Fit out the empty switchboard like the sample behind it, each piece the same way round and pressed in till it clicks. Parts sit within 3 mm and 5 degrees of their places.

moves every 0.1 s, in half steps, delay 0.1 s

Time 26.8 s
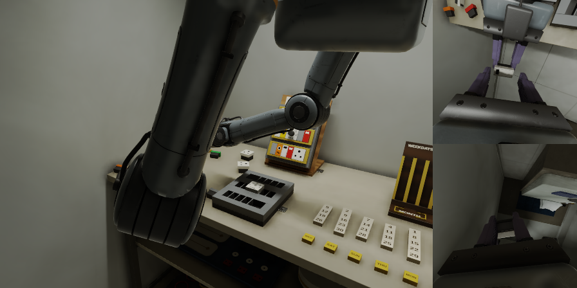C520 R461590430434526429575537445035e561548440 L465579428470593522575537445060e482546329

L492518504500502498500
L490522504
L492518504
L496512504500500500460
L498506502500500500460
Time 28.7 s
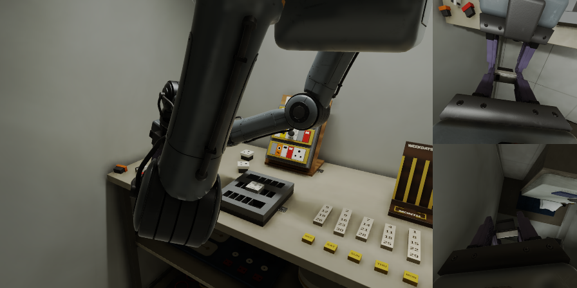C520 R461590430434526429575537445052e561548440 L463584429471593522575537444044e487548330

R517494521e523502523
R531490541502504498500e541506529 L510496502500506500500
R542488561504510494500e563508530 L524494501498514498500
R543494585509528482500e593510525 L552502508494536494500
R540502607517546469500e613506514 L579514519490560490500
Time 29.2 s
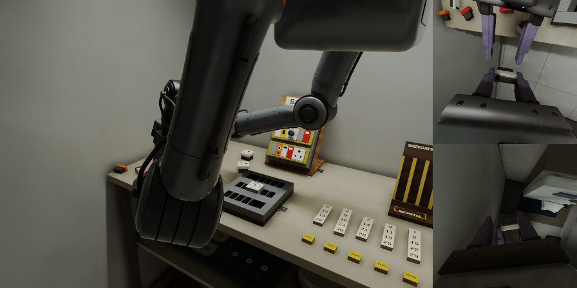C520 R467588439432528432573536442052e571549446 L465584429473593523572536440044e489548329

R538506623519562459500e596502495 L603528524484578489500
R535510637518572451500e561502478 L611538526480588491500
R535510641514574445500e525502485 L611540526480590495500
R539510641508574442500e492500504 L609540526478592497500
R545510635502570442500e463498523 L609540526478592501500
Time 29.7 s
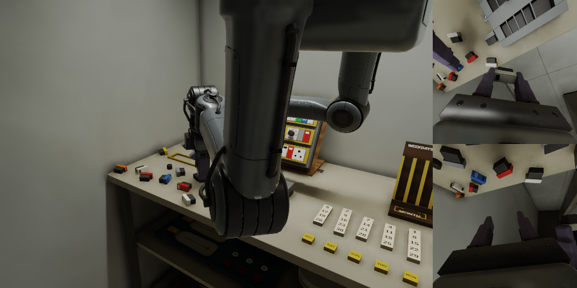C520 R478590473427566482542523412052e591550446 L493592436497598518513519403044e510551338

R542508621498562446500e437494532 L601540524480586503500
R533506591497546458500 L579544517484570505500
R520504557495530472500 L554546512490550504500
R509504524498514486500 L528540505494526502500
R502502506 L510528502498508502500
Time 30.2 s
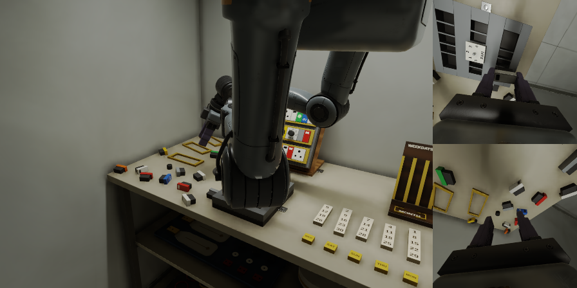C520 R488591502460591510501512401052e578549452 L517604441501600501444501417044e513549351

R500502500500500498500 L502514500
L500504500
hold
hold
hold
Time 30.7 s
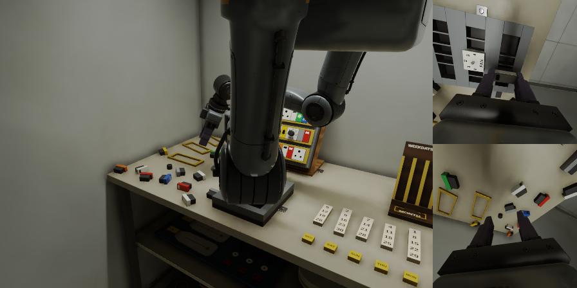C520 R488592502462592511500511401052e576548453 L518608442500600500441500419044e512549352

hold
R500500500
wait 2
L500504500
L500510500
L500516500
L500520500
L500522500
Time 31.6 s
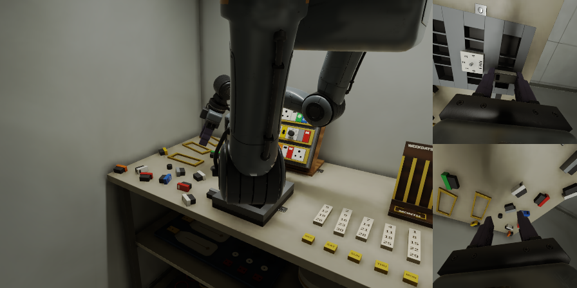C520 R488592502462592511500511401052e576548453 L518610442500600500441500419044e512549352

L500526500
L500530500
L500530500500502500500
L500532500
L500532500
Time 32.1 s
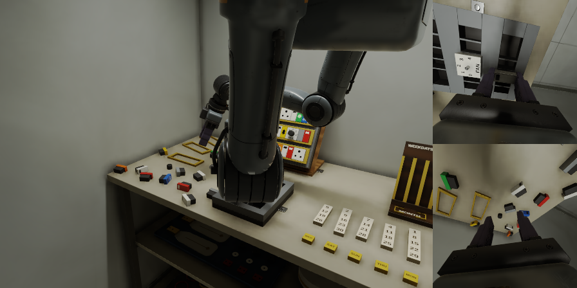C520 R488592502462592511500511401052e577548453 L518615442500600499440499420044e512549353

hold
hold
L500518500
L500510500
L500504500
L500498500
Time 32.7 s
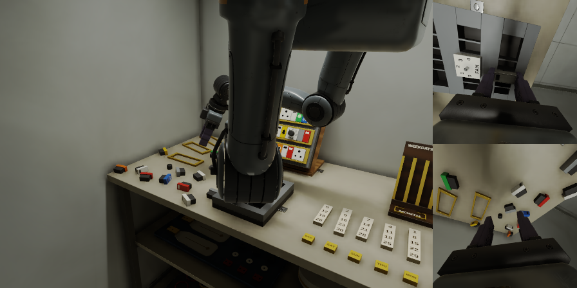C520 R488592502462592511500511401052e577548453 L518615442500600500440499420044e511549353

L500496500
hold
hold
L500496500500500498511
hold
hold
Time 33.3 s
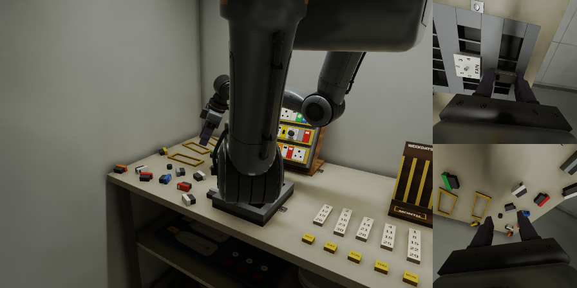C520 R488592502462592511500511401052e576548453 L518615442500600500440500420044e512549352

hold
hold
hold
Re493504484
Re481508461
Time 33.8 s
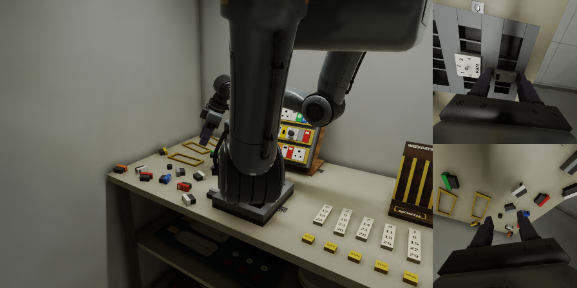C520 R488592502462592511500511401052e576548453 L518614442501600500440500420055e512549352

Re476508447
Re478506447
Re482504453
Re487502458
Re489500462
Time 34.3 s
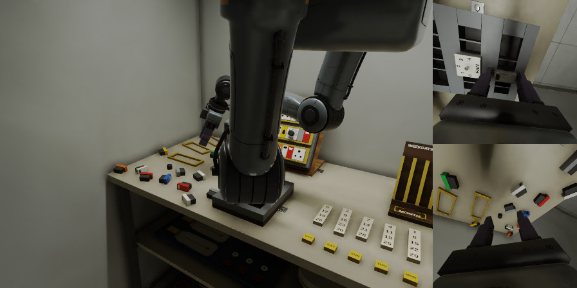C520 R488592502462592510500511401052e570550440 L518614442501600500440500420055e512549352

R504500496500502498500e497502468 L500496500
R518502487500510496500e515504475 L500486500
R535504473498520490500 L498472496
R560508452493530482500 L490458486
R578510435489540478500 L473454473
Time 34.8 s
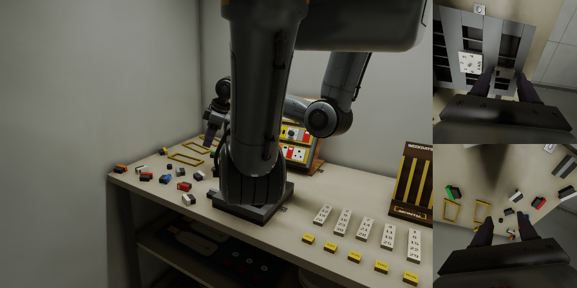C520 R494592498469594512490509401052e572551431 L518610441501600500440500420055e512549351

R585512423485546477500 L450464448
R587512421483546475500 L429476428
R585510421481544477500 L417484417
R576508431483540481500 L413488413
R554506450488530486500 L413490411
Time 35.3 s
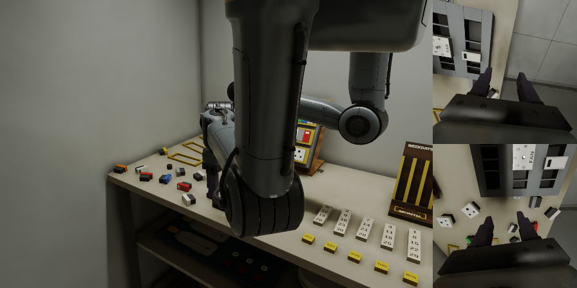C520 R517595477494600505451502413052e590551422 L500601424501600500440501420055e514551337

R533504469490518492500 L413490411
R514502486 L413490413e537494463
L411490413e539494477
L413490413e538494491
L413488413
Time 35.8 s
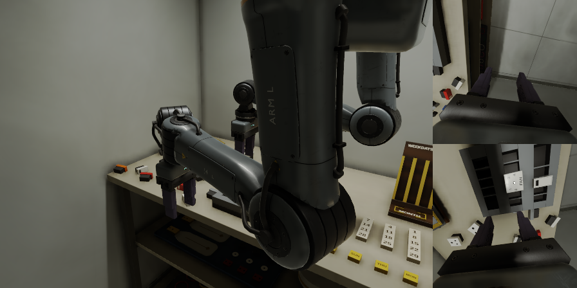C520 R523596471500600500441500419052e594549416 L476598399501600500440501420055e523550324

L417490417500498500500
L425492429
L446494448
L467496469
L486498488
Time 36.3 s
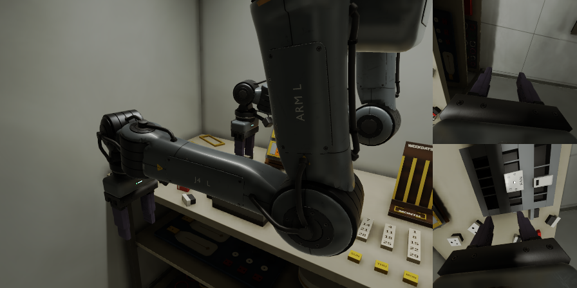C520 R523596471500600500441500419052e594549416 L457596379501600500441501419055e530549329

hold
hold
hold
hold
L498500502
hold
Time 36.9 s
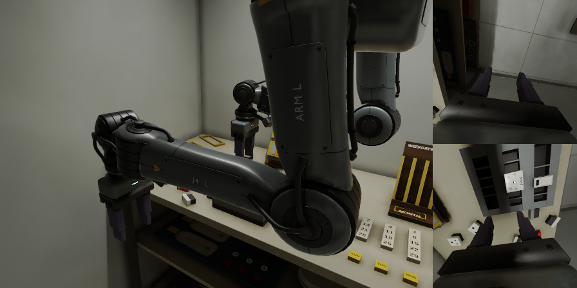C520 R523596471500600500441500419052e594549416 L456596378501600500441501419055e530549329

hold
hold
R502502510500516500511
R503504524500534500500
R505506542500556500500
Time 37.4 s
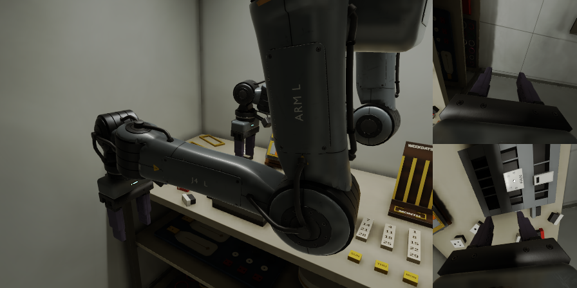C520 R524596472500600500434500425052e594549417 L455596378501600500441501419055e529549329

R510508558500576500500
R512510566500590500500
R510512568500596500500
R510512570502596500500
R512510570502594500500
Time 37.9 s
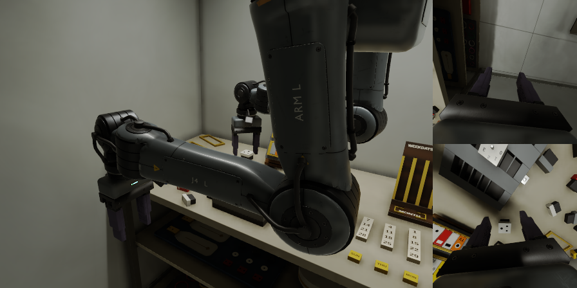C520 R526599489500600500400500495063e591551424 L455596379501600500441501419055e529549329

R512510570500594500500
R510512570500596500500
R510512568502596500500
R510510568502596500500
R510510570500596500500
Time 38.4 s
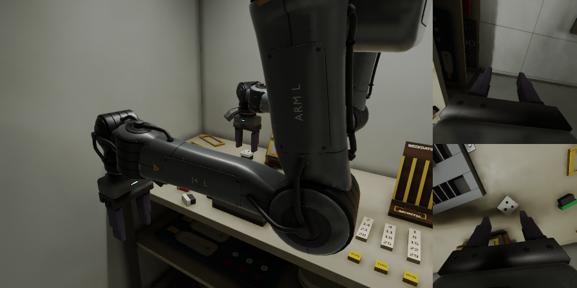C520 R529602508500600500436500577063e585551437 L455596379501600500441501419055e529549329

R510510570500594500500
R510510570502596500500
R512512568502596500500
R512512568500594500500
R510514564500588500500
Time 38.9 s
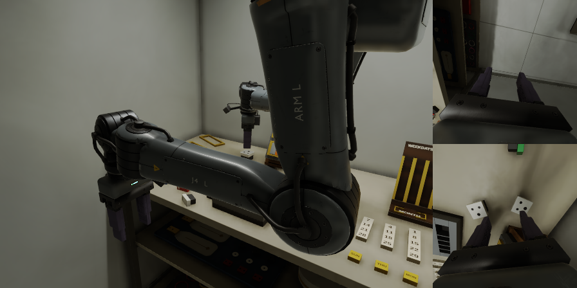C520 R533605528500600500524500597063e576549451 L455596379501600500441501419055e529549329

R508524550502568500500e459484529
R505534534502546500500e465488517
R505534516500524500500
R500524506500508500500
R500514500
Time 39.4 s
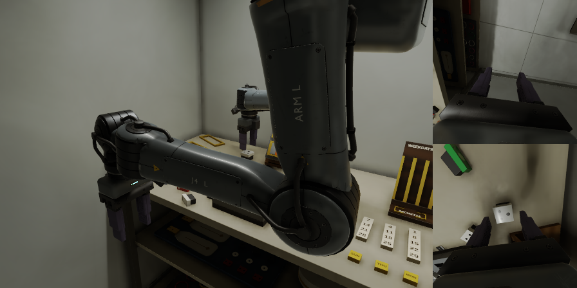C520 R534613538500600499567500575063e565545459 L455596379501600500441501419055e529550329

hold
hold
hold
hold
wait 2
R498506500
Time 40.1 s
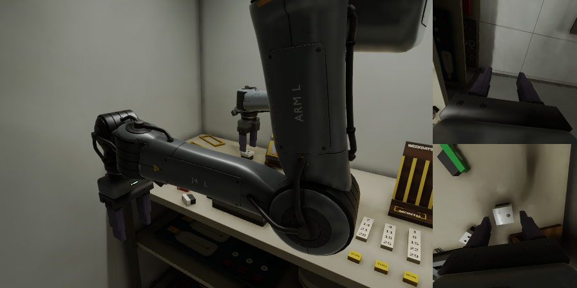C520 R534614538500600500567500575063e564545458 L455596379501600500441501419055e529550329

R496514498502500500500
R496522498
R498526498
R498520500
R500512500500500500460
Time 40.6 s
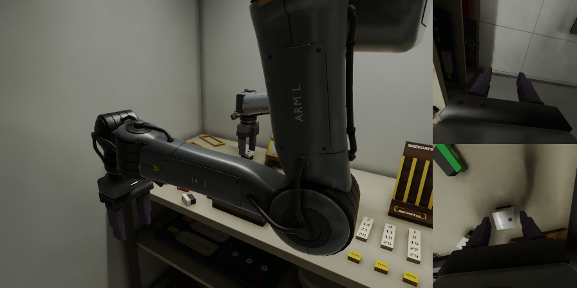C520 R534619537500600500566500575063e561544458 L455596379501600500441501419055e529550329

R500504500500500500460
R500502500500498500460
hold
R500500500500500500500
hold
